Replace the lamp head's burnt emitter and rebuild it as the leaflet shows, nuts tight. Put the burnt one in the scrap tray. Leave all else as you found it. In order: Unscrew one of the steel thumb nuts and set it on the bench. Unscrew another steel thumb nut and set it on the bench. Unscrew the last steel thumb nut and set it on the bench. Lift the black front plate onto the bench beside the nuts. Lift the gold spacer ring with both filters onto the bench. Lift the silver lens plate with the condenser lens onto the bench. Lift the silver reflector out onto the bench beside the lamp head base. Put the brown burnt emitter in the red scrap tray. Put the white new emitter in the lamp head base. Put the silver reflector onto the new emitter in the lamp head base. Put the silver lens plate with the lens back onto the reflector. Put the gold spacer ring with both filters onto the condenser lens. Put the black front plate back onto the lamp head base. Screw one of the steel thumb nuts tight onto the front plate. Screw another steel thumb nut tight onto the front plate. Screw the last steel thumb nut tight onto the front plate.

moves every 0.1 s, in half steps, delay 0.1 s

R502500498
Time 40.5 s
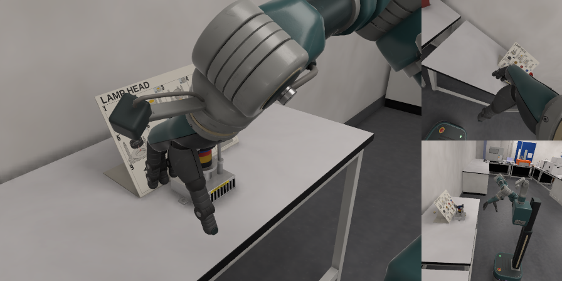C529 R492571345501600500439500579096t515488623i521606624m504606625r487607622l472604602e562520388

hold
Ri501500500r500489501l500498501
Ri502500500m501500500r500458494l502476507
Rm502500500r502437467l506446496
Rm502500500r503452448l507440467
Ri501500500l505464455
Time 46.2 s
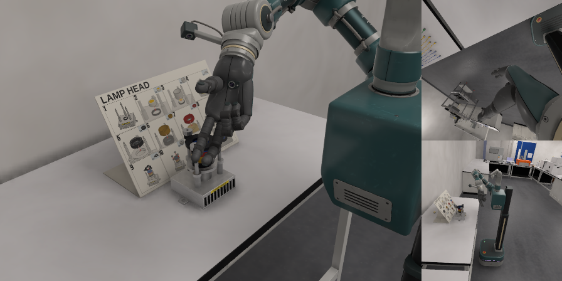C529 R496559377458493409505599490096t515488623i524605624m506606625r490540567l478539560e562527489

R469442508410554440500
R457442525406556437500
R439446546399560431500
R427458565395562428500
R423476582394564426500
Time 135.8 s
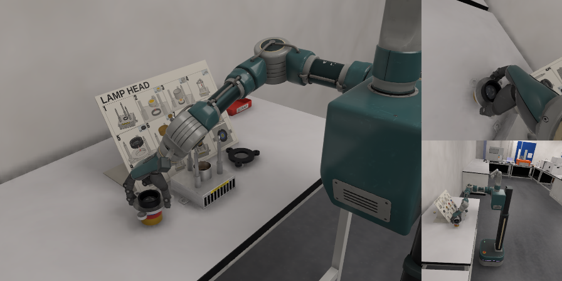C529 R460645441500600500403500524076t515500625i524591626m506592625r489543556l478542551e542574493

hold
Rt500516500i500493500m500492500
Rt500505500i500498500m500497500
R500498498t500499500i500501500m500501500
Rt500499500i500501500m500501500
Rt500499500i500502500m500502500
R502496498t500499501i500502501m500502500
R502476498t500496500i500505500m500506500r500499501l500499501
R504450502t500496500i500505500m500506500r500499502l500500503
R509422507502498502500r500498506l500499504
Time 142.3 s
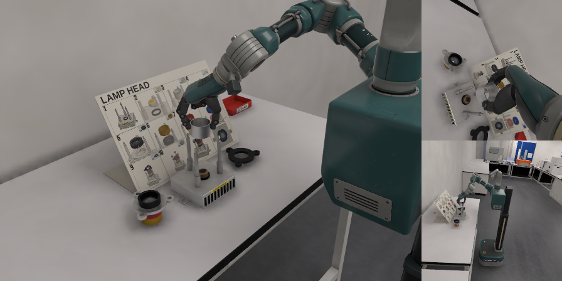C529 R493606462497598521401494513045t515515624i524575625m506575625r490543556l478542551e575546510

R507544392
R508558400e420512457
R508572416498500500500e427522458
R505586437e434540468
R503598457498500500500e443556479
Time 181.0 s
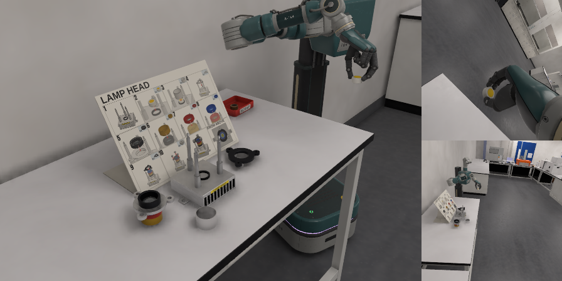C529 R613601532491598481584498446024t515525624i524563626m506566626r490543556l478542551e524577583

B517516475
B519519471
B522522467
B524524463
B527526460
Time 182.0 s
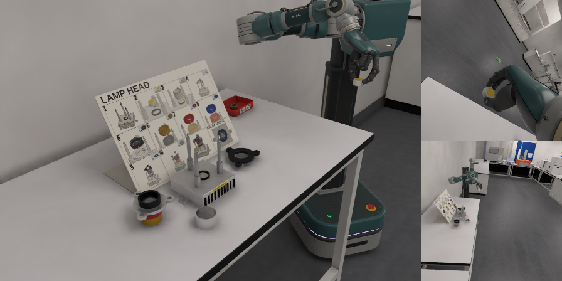C529 R612601526486598484567498426024t515525624i524563626m506566626r490543556l478542551e540577598

B541538441
B543540438
B545542435
B546543431
B548544429
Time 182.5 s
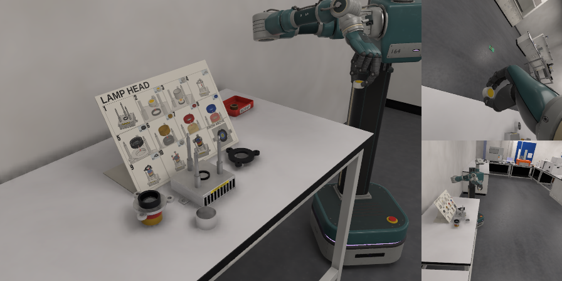C529 R611601520483598488550498413024t515525624i524563626m506566626r490543556l478542551e556577607

B550546427
B551547425
B553548422
B554549420
B556551419
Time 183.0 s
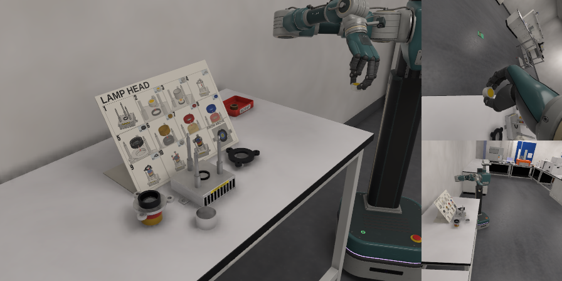C529 R607601515480598493525498403024t515525624i524563626m506566626r490543556l478542551e577577613

B557552418
B558552416
B559553415
B559553414
B560554413
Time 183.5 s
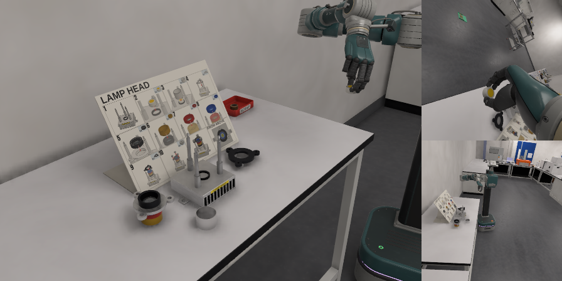C529 R601601510479598499496498400024t515525624i524563626m506566626r490543556l478542551e602577612

B561554411
B562555411
B561555411
B561555411
B561555411
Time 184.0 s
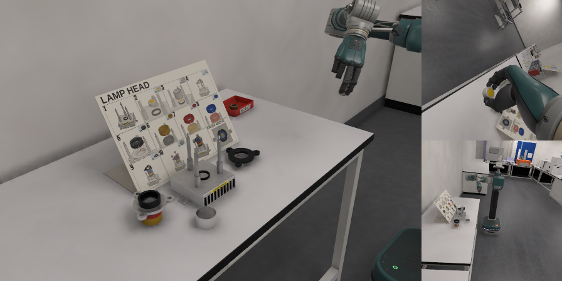C529 R594601507480598505466498406024t515525624i524563626m506566626r490543556l478542551e626577604

B562555411
B561555412
B561554412
B560554413
B560553413
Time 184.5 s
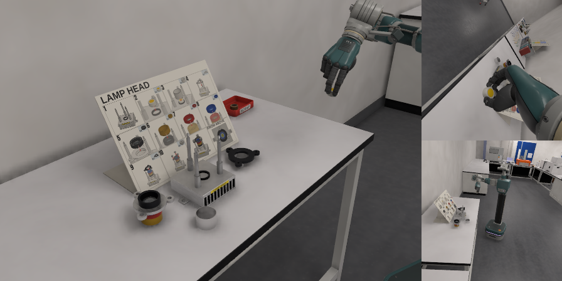C529 R586601506482598511438498421024t515525624i524563626m506566626r490543556l478542551e646577589

B559553414
B558552415
B557552417
B556551419
B554549421
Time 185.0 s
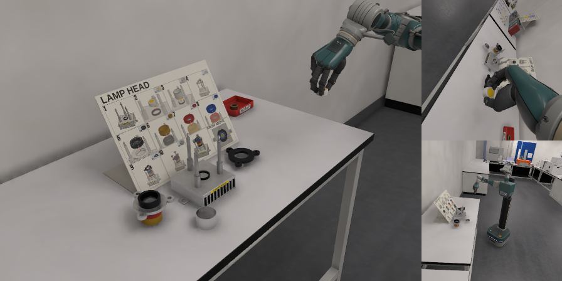C529 R579601508486598516418498443024t515525624i524563626m506566626r490543556l478542551e661577569

B553548423
B551547425
B550546427
B548545429
B547543431
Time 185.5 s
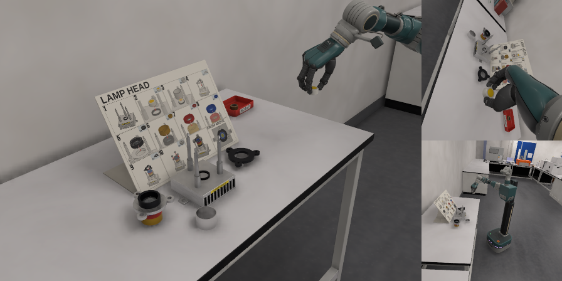C529 R573601511491598519407498464024t515525624i524563626m506566626r490543556l478542551e667577553

B545542434
B543540437
B540538440
B538536443
B536534446
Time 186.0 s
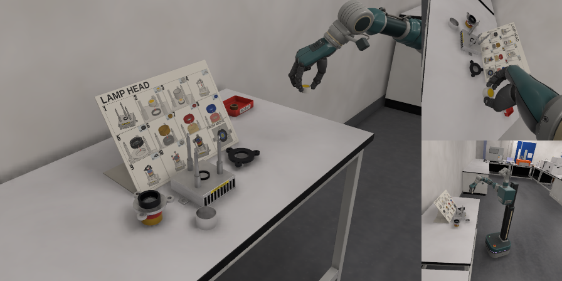C529 R568601515496598520401498489024t515525624i524563626m506566626r490543556l478542551e670577531

B534532449
B531530453
B529528457
B526526460
B524524463
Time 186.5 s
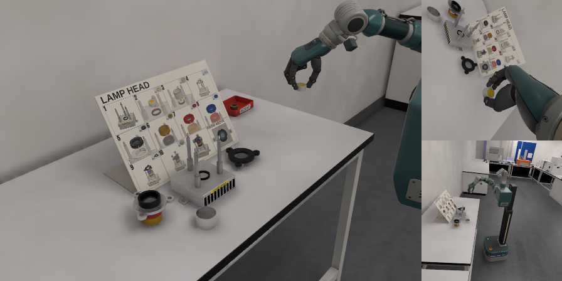C529 R566601519499598521400498505024t515525624i524563626m506566626r490543556l478542551e668577518

B521522467
B519520471
B517517475
B514514478
B512511482
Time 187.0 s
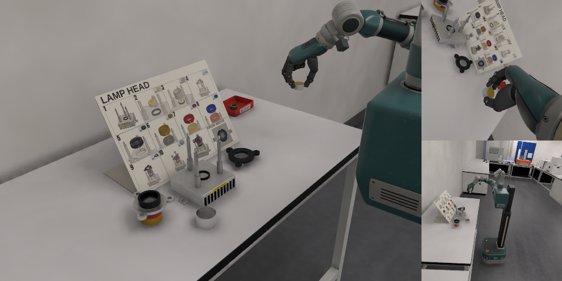C529 R564601521501598521401498516024t515525624i524563626m506566626r490543556l478542551e667577509

B509509486
B506506491
B503504495
hold
hold
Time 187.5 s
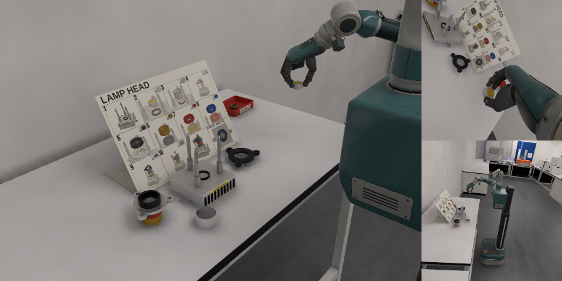C529 R564601522502598521402498520024t515525624i524563626m506566626r490543556l478542551e666577507

hold
R493478493
R484460486
R462456468
R440470455
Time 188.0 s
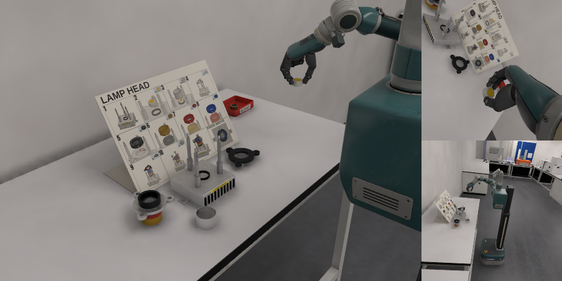C529 R562596520502598521402498520024t515525624i524563626m506566626r490543556l478542551e661575510

R420490441500500500500
R412502434
R409508430e400472538
R409508430
R409508430
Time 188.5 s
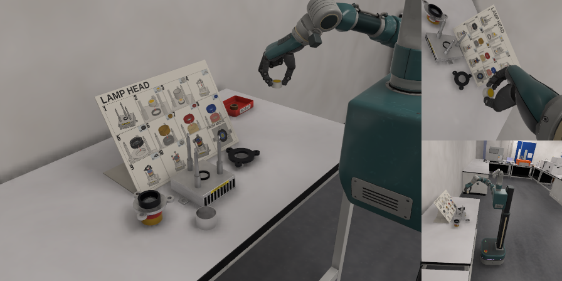C529 R542595506503598521402498520024t515525624i524563626m506566626r490543556l478542551e636568521

R409508430498500500500
R409508432
R409508432
R411510430500500502500e384482490
R411510430e387482481
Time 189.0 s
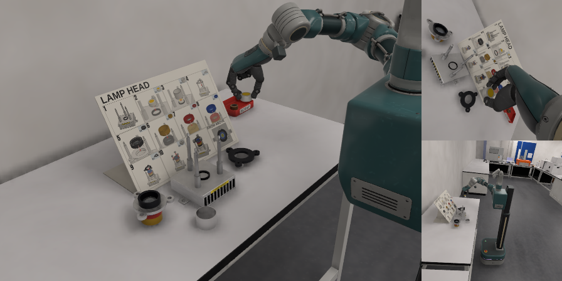C529 R519597489503598520402499520024t515525624i524563626m506566626r490543556l478542551e604564523

R409508430e388486475
R409510432e392492469
R418522439
R433536448
R458544465
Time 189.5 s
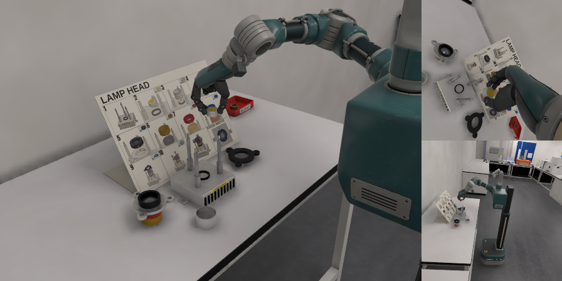C529 R496601473503598521402498520024t515525624i524563626m506566626r490543556l478542551e578562515

R480542480498502502500
R493528493
R500510496500500500500
hold
hold
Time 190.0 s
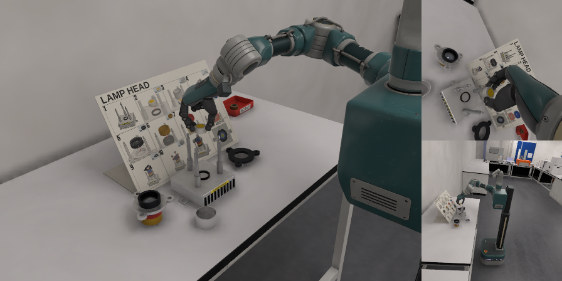C529 R492608470502598520402498521024t515525624i524563626m506566626r490543556l478542551e575565514

hold
R500480498
R500464498
R498474500
R498504502
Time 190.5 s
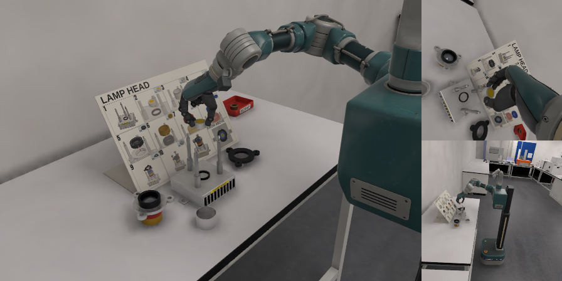C529 R492604470502598520402498521024t515525624i524563626m506566626r490543556l478542551e575563514

R498542504e503522506
R498568504e503532508
R498578502e501536506
R500576498
R502574496
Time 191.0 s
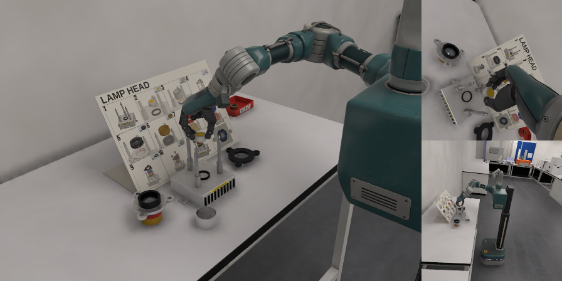C529 R492619472503598520402498521024t515525624i524563626m506566626r490543556l478542551e575571515

R502574496
R500574498
R500572498
R500564496e498536498
R502554496e498524498
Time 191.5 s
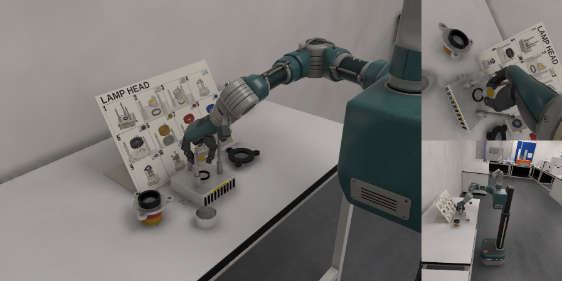C529 R492637471503598520402498521024t515525624i524563626m506566626r490543556l478542551e574581515

R500532498
hold
R500498498
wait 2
R500502498
R500506498500502502500
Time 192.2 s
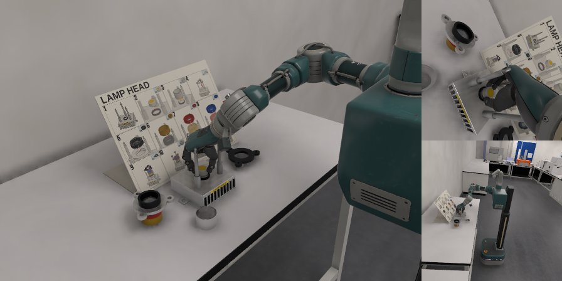C529 R492641471502598520402498521024t515525624i524563626m506566626r490543556l478542551e574583515

R500510496
R502512496
R500510498
hold
hold
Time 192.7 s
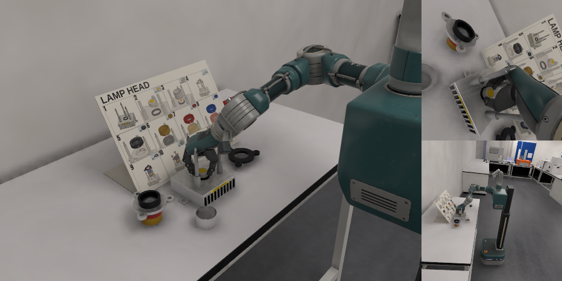C529 R492644471501598520402497522024t515525624i524563625m506565625r490543556l478542551e574585515

hold
Rt501506499i499498500m500496499
R500498498t500501500i500500501m500499500
Rt500499500i500501500m500501500
Rt500499500i500502500m500502500
Rt500498499i500503499m500502499
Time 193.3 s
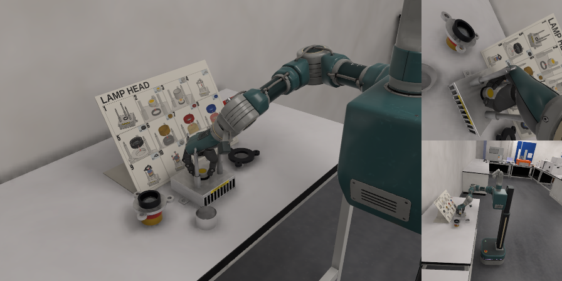C529 R492644471502598520402497522028t515523625i524564626m506567626r490543556l478542551e574585515

Rt500498500i500503500m500503500
Rt500494500i500509500m500507500r500498503l500499503
Rt500496500i500508500r500497504
Rt500499500r500498507l501498506
hold
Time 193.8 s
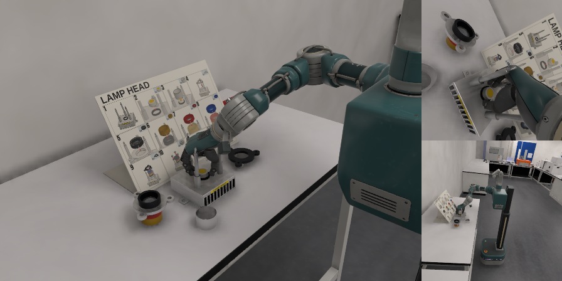C529 R492644471502598520402497522041t515518624i524574626m506574625r490540561l478540555e574585515

Rr500500504l500500503
R502486496l500500502
R502462496r500500502
R500438498
R500424498l501500501
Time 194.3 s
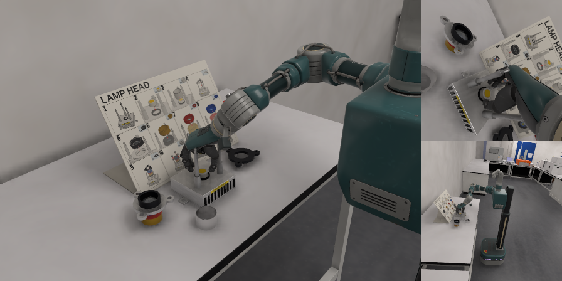C529 R492637471501598520402497522040t515519624i524574626m506574625r490540565l478539559e575581515

R500418496e502452500
R502416496e504452502
R502416496t500495500i500505500m500505500e504454500
R502418496t500490500i500511500m500511500e504454498
R500430482500498500500e497458492
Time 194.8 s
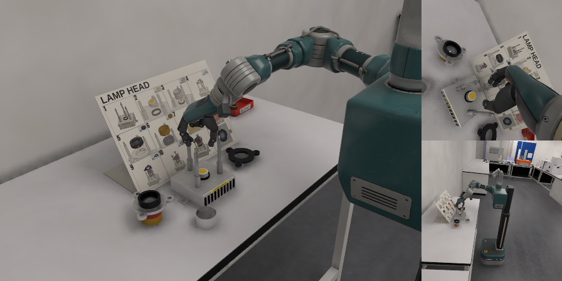C529 R492617471502598520402497522050t515514625i524580626m506580626r490540566l479539560e575570515

R502442464e484466486
R505474437500496500500
R508508414500496500500
R510536400502496500500
R510552398502494502500
